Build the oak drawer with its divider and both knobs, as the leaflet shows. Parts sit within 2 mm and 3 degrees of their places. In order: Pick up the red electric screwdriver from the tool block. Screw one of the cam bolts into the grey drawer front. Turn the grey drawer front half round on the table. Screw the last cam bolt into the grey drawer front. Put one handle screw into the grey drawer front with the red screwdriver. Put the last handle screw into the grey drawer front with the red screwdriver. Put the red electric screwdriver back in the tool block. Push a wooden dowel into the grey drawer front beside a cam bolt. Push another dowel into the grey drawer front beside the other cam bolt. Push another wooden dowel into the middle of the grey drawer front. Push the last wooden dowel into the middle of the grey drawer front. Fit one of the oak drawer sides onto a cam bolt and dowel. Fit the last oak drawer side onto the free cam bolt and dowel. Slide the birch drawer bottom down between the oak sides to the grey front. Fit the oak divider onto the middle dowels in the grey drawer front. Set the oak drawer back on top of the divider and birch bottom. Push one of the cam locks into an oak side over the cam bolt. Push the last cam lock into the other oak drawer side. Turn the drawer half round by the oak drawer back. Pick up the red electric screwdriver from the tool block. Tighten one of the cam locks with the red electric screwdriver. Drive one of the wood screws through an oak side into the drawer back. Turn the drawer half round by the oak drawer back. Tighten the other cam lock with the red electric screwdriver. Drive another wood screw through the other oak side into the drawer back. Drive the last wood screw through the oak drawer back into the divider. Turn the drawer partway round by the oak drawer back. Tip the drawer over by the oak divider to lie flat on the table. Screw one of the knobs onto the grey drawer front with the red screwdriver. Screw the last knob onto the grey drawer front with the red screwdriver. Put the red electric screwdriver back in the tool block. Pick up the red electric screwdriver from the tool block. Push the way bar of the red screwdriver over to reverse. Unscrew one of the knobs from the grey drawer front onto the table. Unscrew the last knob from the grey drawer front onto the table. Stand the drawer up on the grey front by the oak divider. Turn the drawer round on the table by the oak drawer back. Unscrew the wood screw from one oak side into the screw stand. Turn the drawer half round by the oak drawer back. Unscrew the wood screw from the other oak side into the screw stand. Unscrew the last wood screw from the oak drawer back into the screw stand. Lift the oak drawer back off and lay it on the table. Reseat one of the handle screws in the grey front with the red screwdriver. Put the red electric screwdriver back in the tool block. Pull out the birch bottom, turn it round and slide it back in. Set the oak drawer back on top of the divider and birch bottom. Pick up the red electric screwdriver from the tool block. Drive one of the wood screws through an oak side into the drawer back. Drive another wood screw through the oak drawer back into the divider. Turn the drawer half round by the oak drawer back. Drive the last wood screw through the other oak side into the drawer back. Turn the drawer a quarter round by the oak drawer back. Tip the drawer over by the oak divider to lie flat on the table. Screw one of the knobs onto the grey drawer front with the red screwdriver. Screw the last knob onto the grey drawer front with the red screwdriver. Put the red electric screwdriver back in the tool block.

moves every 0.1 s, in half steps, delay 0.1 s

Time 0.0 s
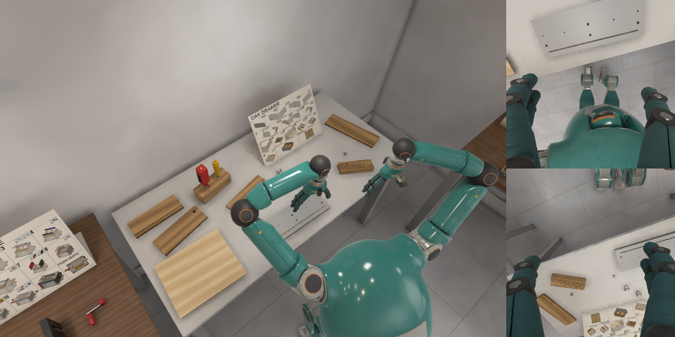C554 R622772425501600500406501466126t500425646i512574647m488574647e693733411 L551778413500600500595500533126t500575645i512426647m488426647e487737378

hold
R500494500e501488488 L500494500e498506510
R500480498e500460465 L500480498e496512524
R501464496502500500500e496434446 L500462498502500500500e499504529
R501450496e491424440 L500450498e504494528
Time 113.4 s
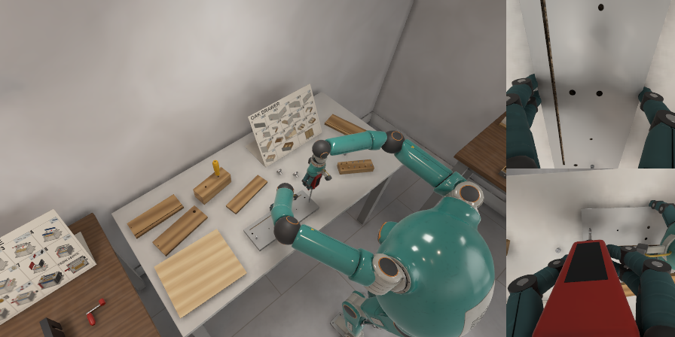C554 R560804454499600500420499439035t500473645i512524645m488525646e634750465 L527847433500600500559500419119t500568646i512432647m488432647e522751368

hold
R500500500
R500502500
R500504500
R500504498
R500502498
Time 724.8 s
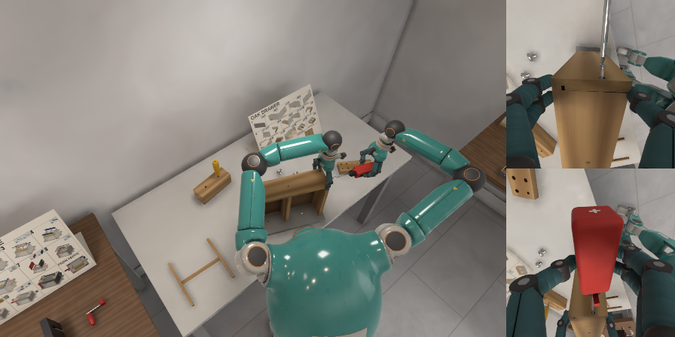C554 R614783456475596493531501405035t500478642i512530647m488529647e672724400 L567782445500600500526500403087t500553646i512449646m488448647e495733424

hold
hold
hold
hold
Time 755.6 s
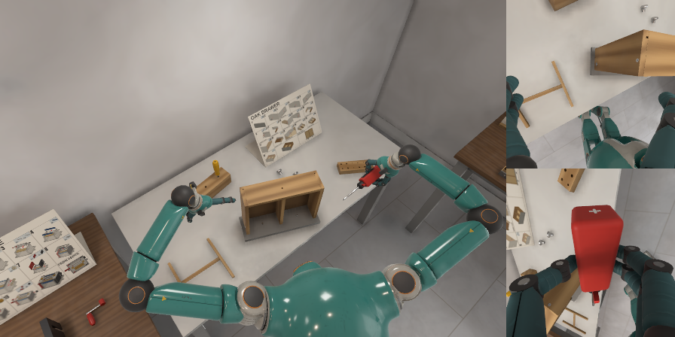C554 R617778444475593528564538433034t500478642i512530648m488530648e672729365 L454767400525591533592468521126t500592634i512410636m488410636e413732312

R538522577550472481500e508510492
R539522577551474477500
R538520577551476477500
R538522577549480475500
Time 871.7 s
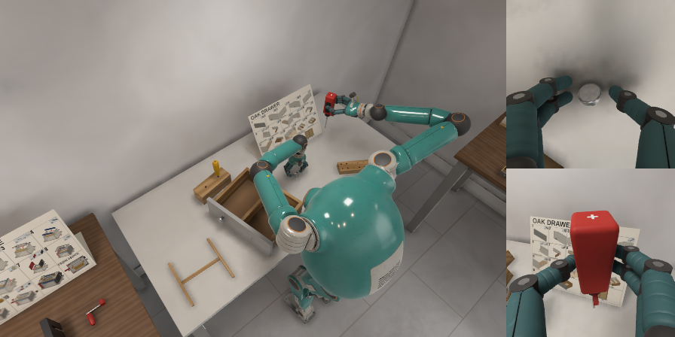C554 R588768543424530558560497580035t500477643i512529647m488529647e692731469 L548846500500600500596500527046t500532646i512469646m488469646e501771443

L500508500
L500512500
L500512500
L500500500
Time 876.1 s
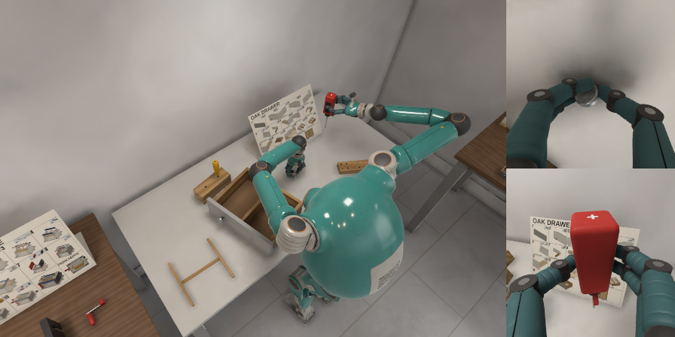C554 R588768543424530558560497580035t500477643i512529647m488529647e692731469 L547847499500600500594500535014t500517644i512496642m488476647e500771443

L500478500
L500472500
L500476500
L500484500
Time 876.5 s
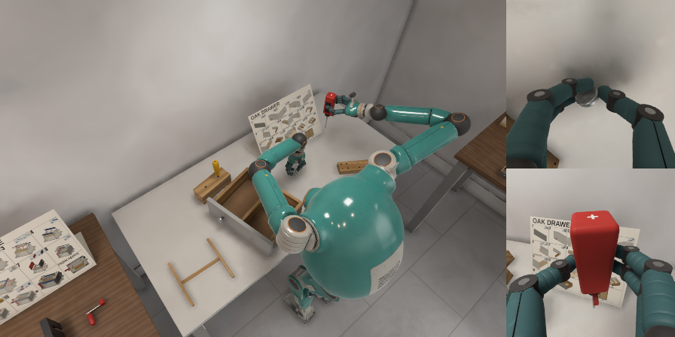C554 R588768543424530558560497580035t500477643i512529647m488529647e692731469 L547842499500600500594500535014t500517644i512496642m488476647e500768443

L500492500
hold
hold
L500484500
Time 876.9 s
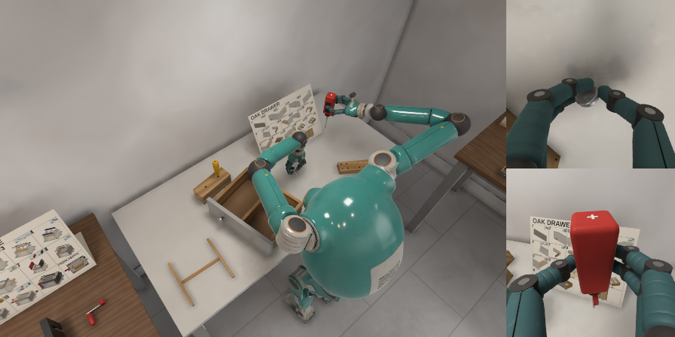C554 R588768543424530558560497580035t500477643i512529647m488529647e692731469 L547840499500600500594500535014t500517644i512496642m488476647e499767443

L500466500
L500438500
L500418500
L500408500
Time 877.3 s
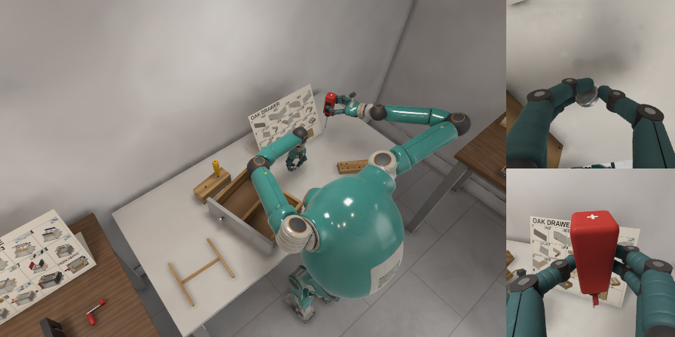C554 R588768543424530558560497580035t500477643i512529647m488529647e692731469 L547833499500600500594500535014t500517644i512496642m488476647e498763443

L500414500
L500432500
L500456500t500487496m500521493
L500478498
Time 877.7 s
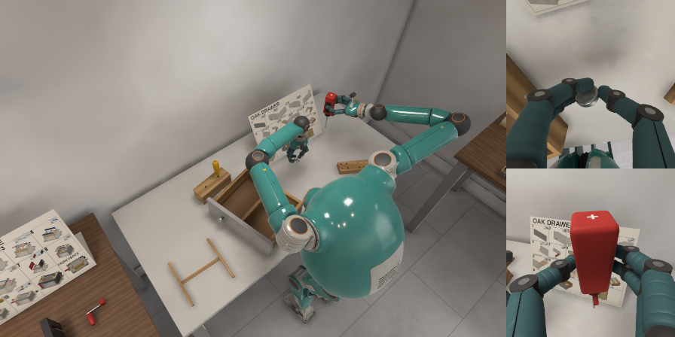C554 R588768543424529558560497580035t500477643i512529647m488529647e692731469 L547814499500600500594500535014t500517644i512496642m488476647e497753443

L500492500
hold
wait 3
L500502500
hold
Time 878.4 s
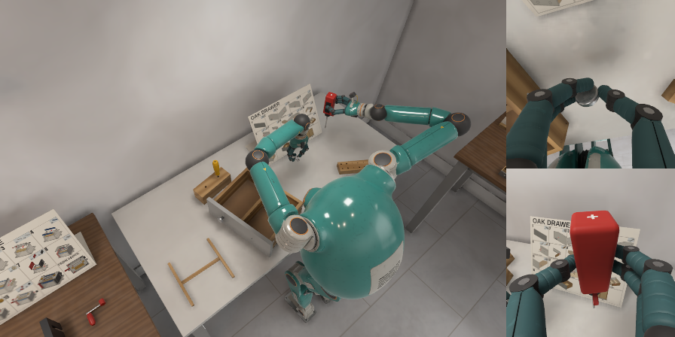C554 R588768543424530558560497580035t500477643i512529647m488529647e692731469 L547813499500600500594500535014t500517645i512496642m488476647e497752443

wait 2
B499499499
B498495496
B495489492
B492483487
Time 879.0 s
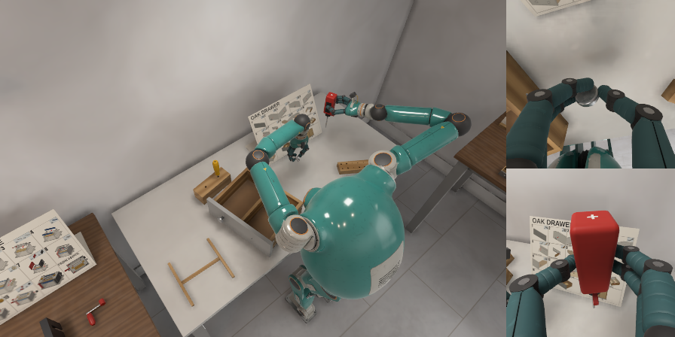C554 R589768543425530559561497579035t500477643i512529647m488529647e693731469 L548813500500600500594500535014t500517645i512496642m488476647e499752444

B489478483
B487474480
B485470477
B484468475
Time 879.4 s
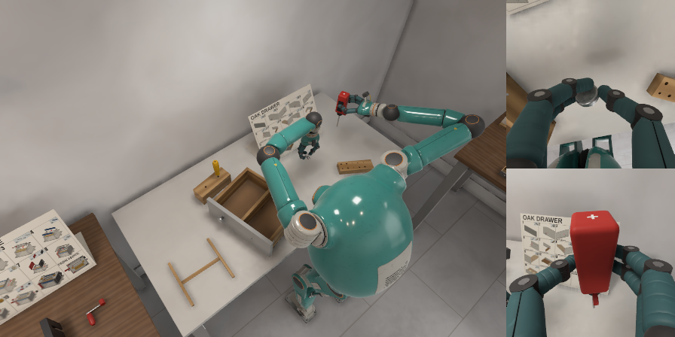C554 R603768544427530562564497577035t500477643i512529647m488529647e706731465 L561813503500600500595500531014t500517645i512496642m488476647e511752449

B483465473
B482465472
B482464472
B482465473
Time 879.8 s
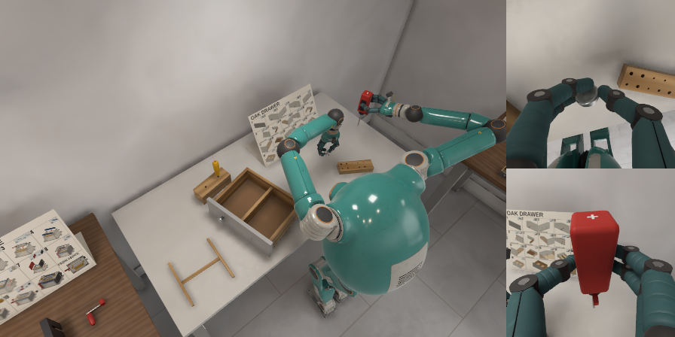C554 R634768545433530568570497571035t500477643i512529647m488529647e728731458 L589813507500600500597500522014t500517645i512496642m488476647e532752458

B483467474
B485469476
Rt500540475i500462484 B487473479
B489477482
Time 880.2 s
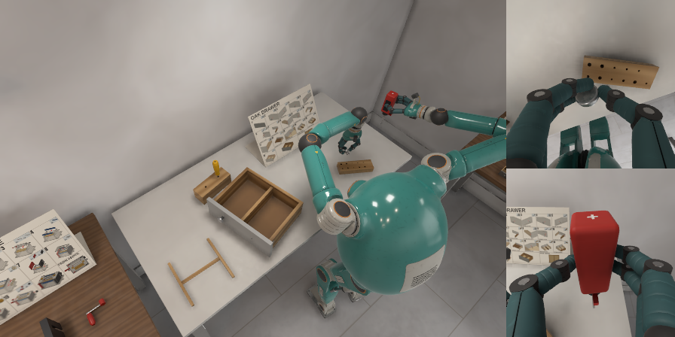C554 R662768543438529573576497565035t500477643i512529647m488529647e748731449 L614813509500600500599500515014t500517645i512496642m488476647e553752464

B491482485
B493487489
B496492494
hold
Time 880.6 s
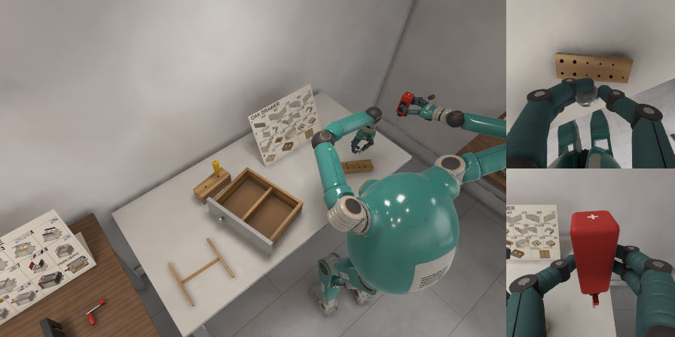C554 R678768541442529576579497562034t500477643i512529647m488529647e760731443 L628813509500600500599500510014t500517645i512496642m488476647e566752467

hold
hold
hold
hold
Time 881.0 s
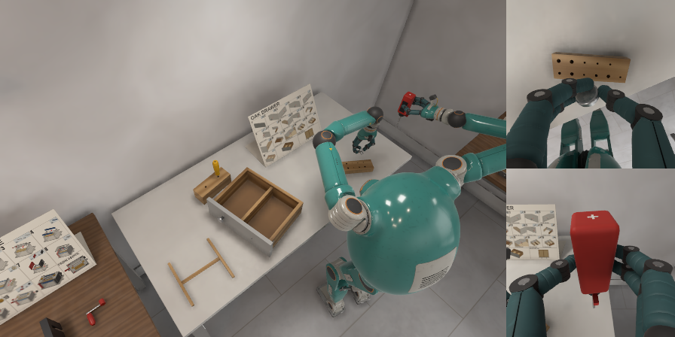C554 R679768541442530576579497562034t500477643i512529647m488529647e761731443 L629813509500600500600500510014t500517645i512496642m488476647e566752468

hold
hold
L485502501503496503500
L471504499508492508500
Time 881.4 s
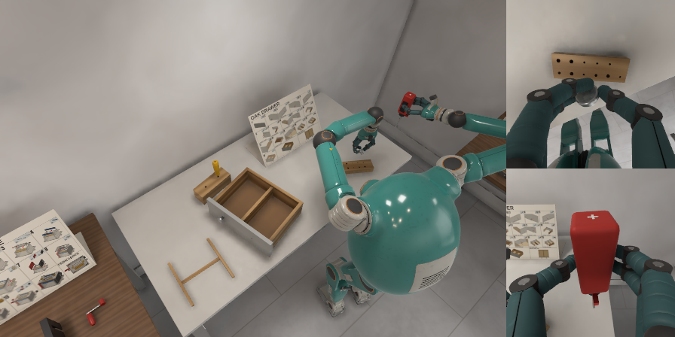C554 R679768541442530576579497562034t500477643i512529647m488529647e761731443 L629813509500600500600500510014t500517645i512496642m488476647e566752468

L445506499516486518500
L420508500525480526500
L402512500530476530500
L394516496532474532500
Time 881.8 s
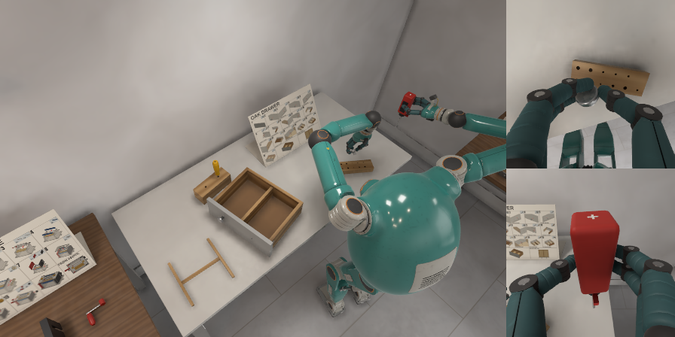C554 R679768541442529576579497562034t500477643i512529647m488529647e761731443 L618814510487599511597510520014t500517645i512496642m488476647e560749466

L395520492531474534500
L397526490529474534500
L400532487530474532500
L401536483530474532500
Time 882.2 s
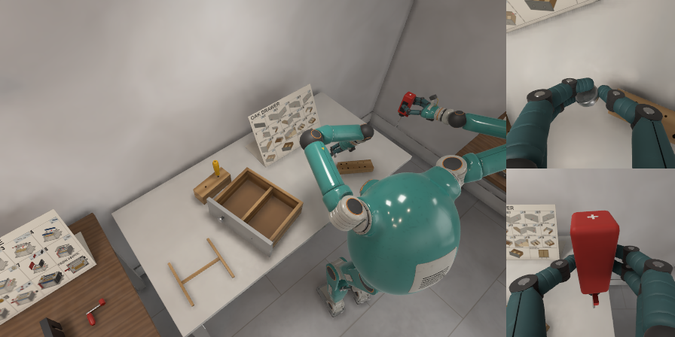C554 R679768541442529576579497562034t500477643i512529647m488529647e761731443 L597818509464589527589524540014t500517645i512496642m488476647e551746464

L404544480530474532500
L407550478528476529500
L409556475528476529500
L410560471528474531500e509544504
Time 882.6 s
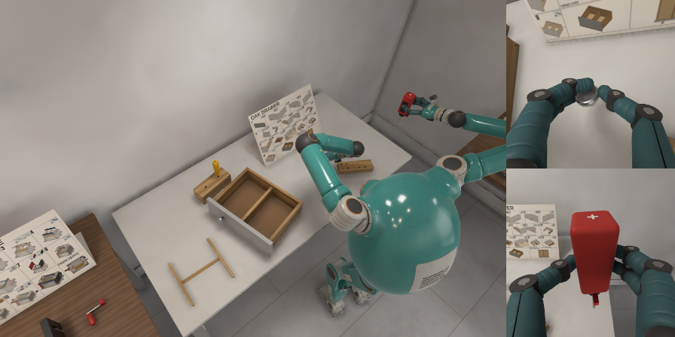C554 R679768541442530576579497562034t500477643i512529647m488529647e761731443 L573827505437569536571531564014t500517645i512496642m488476647e547751463

L419558469526476529500e521538509
L431550471525480524500e515544506
L450540476516486518500
L470522487510492511500
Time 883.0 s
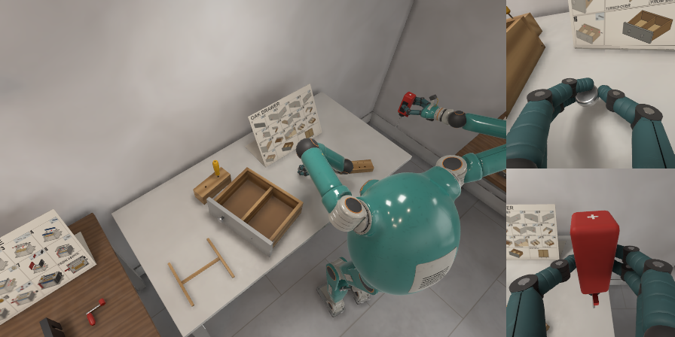C554 R679769541442530576579497561034t500477643i512529647m488529647e761731443 L555839499419547535552529581014t500517645i512496642m488476647e550761464

L487510495505496505500
hold
hold
hold
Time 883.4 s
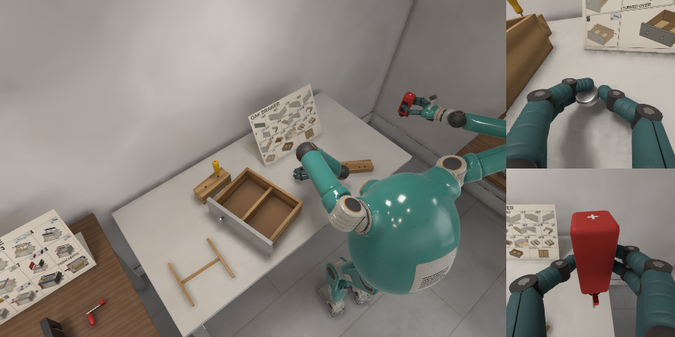C554 R679768541442530576579497561034t500477643i512529647m488529647e761731443 L550842498415541534547528584014t500517645i512496642m488476647e550764464

L500502498
L500504498
L500506500
L500508500
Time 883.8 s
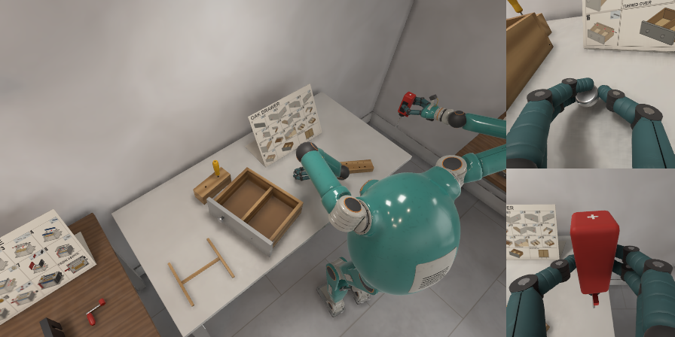C554 R679768541442530576579497561034t500477643i512529647m488529647e761731443 L551843497415541534547528584014t500517645i512496642m488476647e550765464

L500510500
L500510500
L500510500
L498510500
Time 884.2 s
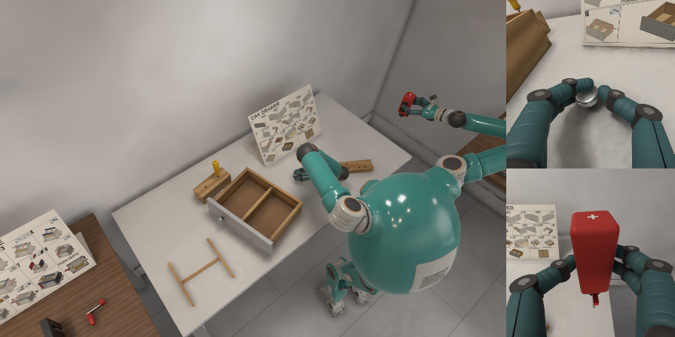C554 R679768541442530576579497562034t500477643i512529647m488529647e761731443 L551845498415541534547528584014t500517645i512496642m488476647e551766464

L498510500
L500500500
L500498498
hold
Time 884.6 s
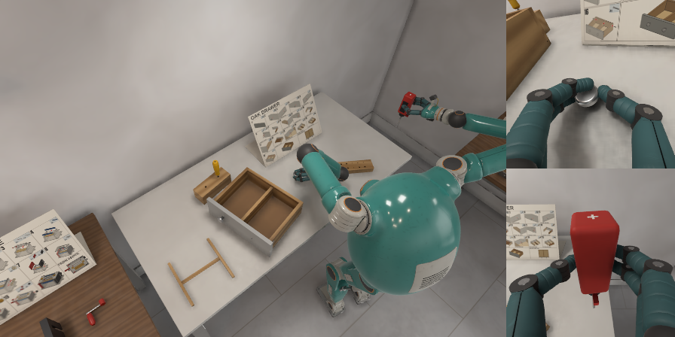C554 R679768541442530576579497561034t500477643i512529647m488529647e761731443 L551846498415541534547528584014t500517645i512496642m488476647e551767464

hold
hold
hold
Lt500491496m500517494
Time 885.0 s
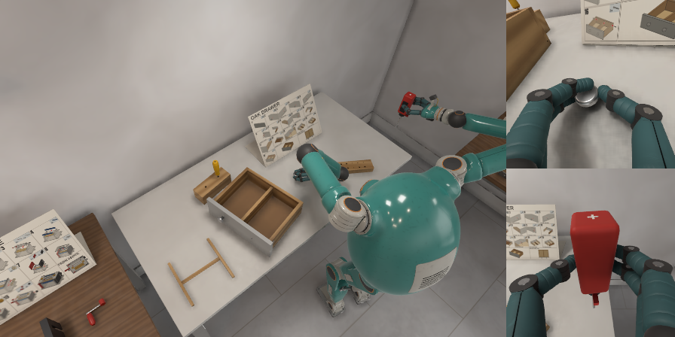C554 R679768541442530576579497562034t500477643i512529647m488529647e761731443 L551846497415541534547528584014t500517645i512496642m488476647e551767464

Lt500497499m500506499
Lt500501500i500499500m500499500
Lt500502500i500498500m500497500
Lt500503500i500496501m500497500
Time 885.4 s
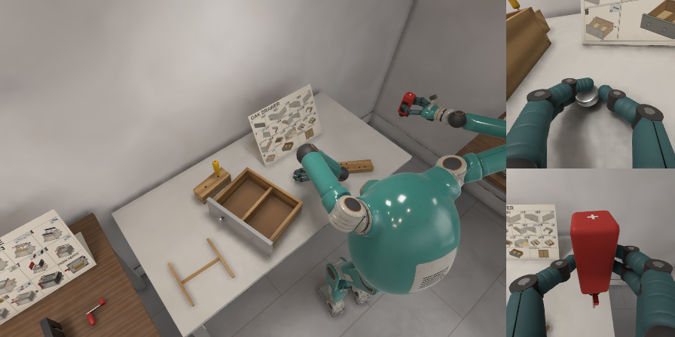C554 R679768541442530576579497561034t500477643i512529647m488529647e761731443 L551845497415541534547528584017t500519645i512495642m488474648e551767464

Lt500504500i500495501m500496500
Lt500512500i500480503m500490499
Lt500512500i500478503m500492499
Li500481503m500497499
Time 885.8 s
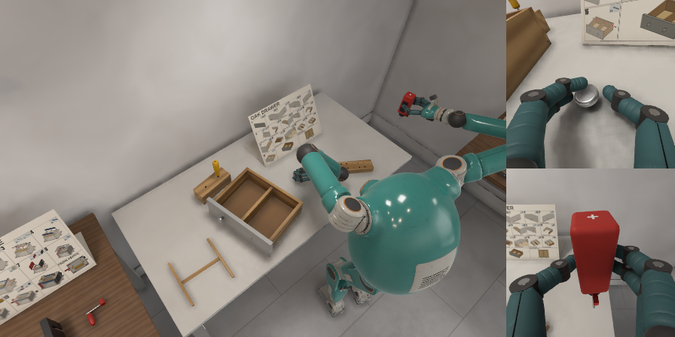C554 R679768541442530576579497561034t500477643i512529647m488529647e761731443 L551845497415541534547528584028t500524646i512488643m488470647e551767464

Lm500502500
Li500495501
hold
Li500498500
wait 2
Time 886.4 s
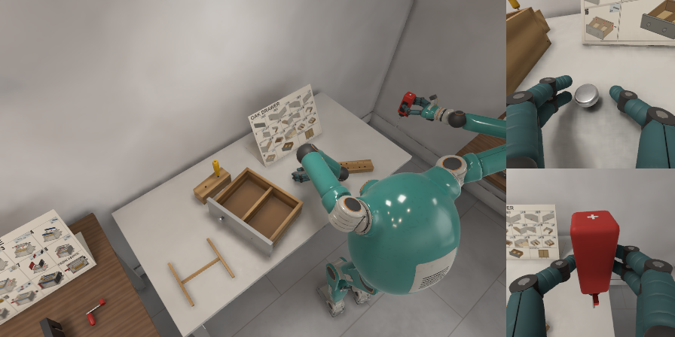C554 R679768541442530576579497561034t500477643i512529647m488529647e761731443 L551845497415541534547528584047t500533645i512469646m488468647e551767464

L500492500
L502484499t500499500m500501500
L505474497500498498500i500501500e505470505
L507466497501496496500e509456506
L506466499503490486500e496456501
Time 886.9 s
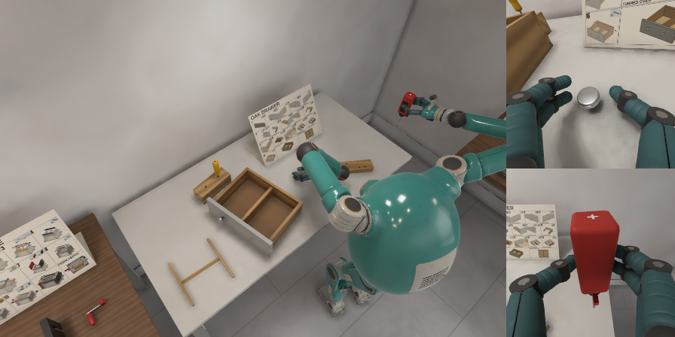C554 R679768541442530576579497561034t500477643i512529647m488529647e761731443 L551842497415541533547527584047t500533646i512468646m488469647e551764464

L502476500504480476500
L498488501504472464500
L493494503506466456500
L494498501509462455500
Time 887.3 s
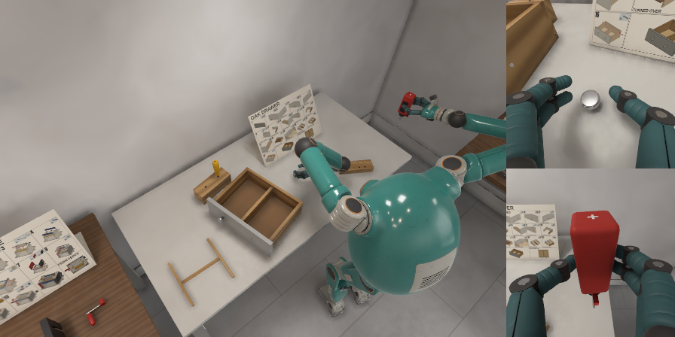C554 R679768541442530576579497562034t500477643i512529647m488529647e761731443 L552837497420555524539518590046t500532646i512469646m488469647e546756463

L494498501507462454500
L493498503507462454500
L491498502509464455500
L492500500509464455500e437510454
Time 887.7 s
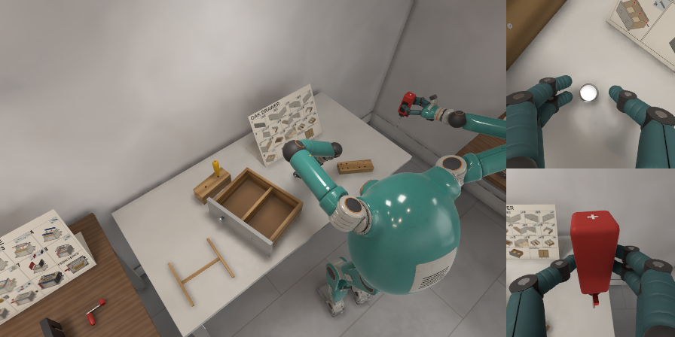C554 R679768541442530576579497562034t500477643i512529647m488529647e761731443 L551837497438578507516503599046t500532646i512469646m488469647e533754456

L490500500507464454500
L490502500507462452500
L492502500507462452500
L492500500508466457500
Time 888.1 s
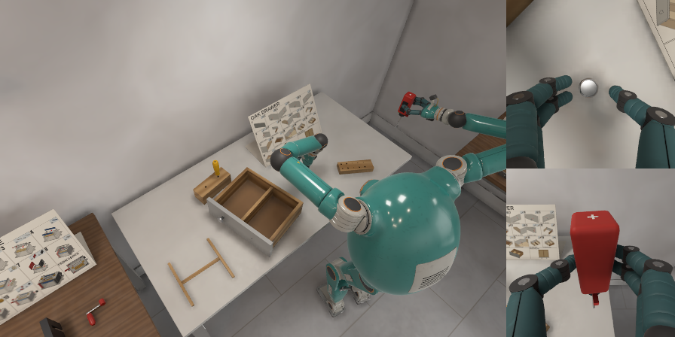C554 R679768541442529576579497562034t500477643i512529647m488529647e761731443 L550838497468595499488497599046t500532646i512469646m488469647e520756446

L492500500507470463500
L494502499504476472500
L496502499502486482500
L498500500502494490500
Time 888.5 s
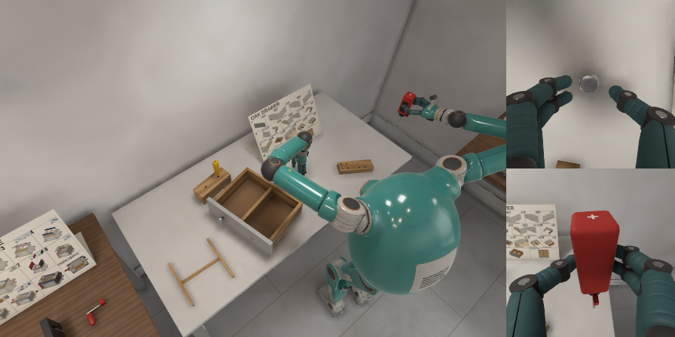C554 R679768541442529576579497562034t500477643i512529647m488529647e761731443 L549838497496600499465499594046t500532646i512469646m488469647e512759437

hold
hold
L500508498t500497500i500503500m500503500
L500516498t500496499m500504499
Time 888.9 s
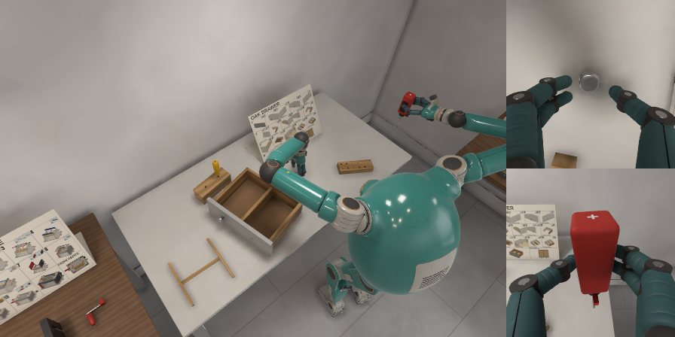C554 R679768541442530576579497561034t500477643i512529647m488529647e761731443 L549838497500600500463500593046t500532646i512469646m488469647e511759435

L500524498t500497500m500503500
L502526499t500494499i500504500m500505499
L502524499t500500501i500500501m500501500
L500518500t500501500m500499500
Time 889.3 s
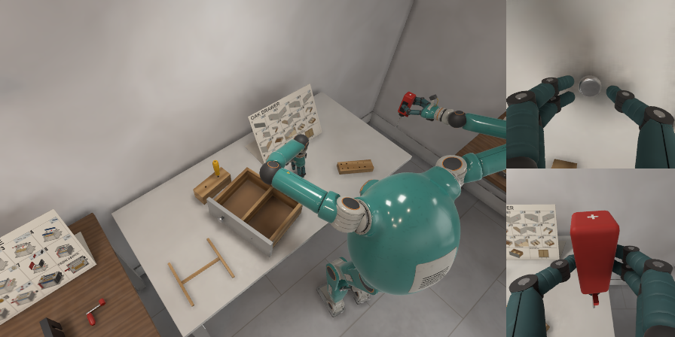C554 R679768541442530576579497561034t500477643i512529647m488529647e761731443 L549843497500600500463500593039t500528645i512472646m488473646e511762436

L498510500i500499500
Lt500501500
hold
L500500500
hold
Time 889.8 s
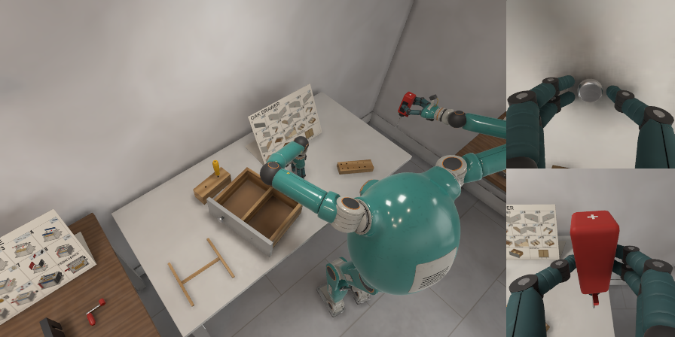C554 R679768541442530576579497561034t500477643i512529647m488529647e761731443 L549845497500600500463500593040t500529645i512472647m488472646e512763436

hold
L500498502
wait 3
Lt500492500i500508500m500508500
Lt500488500i500512500m500512500
Lt500488500i500512500m500512500
